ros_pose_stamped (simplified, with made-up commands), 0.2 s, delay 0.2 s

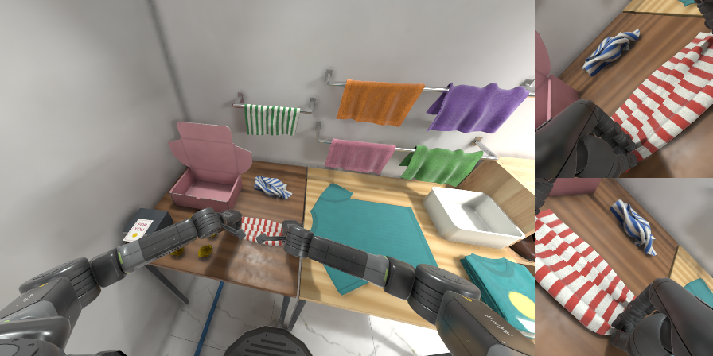R 441 -8 777, 0 0 -100, 99 11 0, 0, tips 15 36 126, 22 50 126, 4 52 126, -12 47 122, -28 49 109. L 456 193 777, 0 0 -100, -97 24 0, 0, tips 15 -38 125, 22 -51 126, 4 -52 126, -13 -47 121, -28 -48 110. Base. Head 8 42. Camera 80 13 1436, 73 10 -68, 14 -99 0
right_pose: {position: {x: 0.4412, y: -0.0077, z: 0.7772}, orientation: {x: 0.666, y: 0.746, z: 0.002, w: 0.001}}
right_gripper: {position: 0.0000}
right_thumb: {thumb_x: 0.0155, thumb_y: 0.0364, thumb_z: 0.1256}
right_index: {index_x: 0.0217, index_y: 0.0503, index_z: 0.1256}
right_middle: {middle_x: 0.0042, middle_y: 0.0521, middle_z: 0.1262}
right_ring: {ring_x: -0.0125, ring_y: 0.0472, ring_z: 0.1220}
right_little: {little_x: -0.0276, little_y: 0.0487, little_z: 0.1092}
left_pose: {position: {x: 0.4559, y: 0.1927, z: 0.7766}, orientation: {x: -0.617, y: 0.787, z: 0.000, w: 0.001}}
left_gripper: {position: 0.0000}
left_thumb: {thumb_x: 0.0151, thumb_y: -0.0375, thumb_z: 0.1255}
left_index: {index_x: 0.0221, index_y: -0.0508, index_z: 0.1259}
left_middle: {middle_x: 0.0037, middle_y: -0.0515, middle_z: 0.1259}
left_ring: {ring_x: -0.0129, ring_y: -0.0473, ring_z: 0.1214}
left_little: {little_x: -0.0280, little_y: -0.0485, little_z: 0.1095}
base: {forward: 0.0000, left: 0.0000, turn_left: 0.000}
head: {pan: 0.140, tilt: 0.735}

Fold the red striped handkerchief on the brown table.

right_pose: {position: {x: 0.4502, y: -0.0103, z: 0.8211}, orientation: {x: 0.667, y: 0.745, z: 0.002, w: 0.001}}
right_thumb: {thumb_x: 0.0163, thumb_y: 0.0525, thumb_z: 0.1206}
right_index: {index_x: 0.0205, index_y: 0.0423, index_z: 0.1232}
right_middle: {middle_x: 0.0038, middle_y: 0.0469, middle_z: 0.1242}
right_ring: {ring_x: -0.0125, ring_y: 0.0480, ring_z: 0.1220}
right_little: {little_x: -0.0276, little_y: 0.0486, little_z: 0.1092}
left_pose: {position: {x: 0.4630, y: 0.1942, z: 0.8206}, orientation: {x: -0.617, y: 0.787, z: 0.001, w: 0.002}}
left_thumb: {thumb_x: 0.0159, thumb_y: -0.0531, thumb_z: 0.1203}
left_index: {index_x: 0.0206, index_y: -0.0426, index_z: 0.1226}
left_middle: {middle_x: 0.0047, middle_y: -0.0462, middle_z: 0.1236}
left_ring: {ring_x: -0.0129, ring_y: -0.0477, ring_z: 0.1217}
left_little: {little_x: -0.0279, little_y: -0.0484, little_z: 0.1095}
base: {forward: -0.0002, left: -0.0002, turn_left: 0.000}
